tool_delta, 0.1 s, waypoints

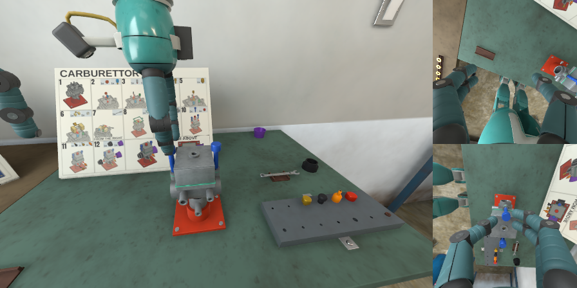R -74 95 194, 0 100 0, -28 -1 96, 24, tips 0 -21 145, 12 20 146, -12 20 147. L -275 63 132, 1 100 1, 87 -1 49, 95, tips 0 56 146, 12 -55 147, -12 -56 147. Base. Head -9 29. Camera 284, 0 48 88, 100 0 0

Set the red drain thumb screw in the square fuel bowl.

R469494471500500499506t500497500i500503500m500503500 L500501500500500501500t500500500i500500500m500500500 B500500501 E501500
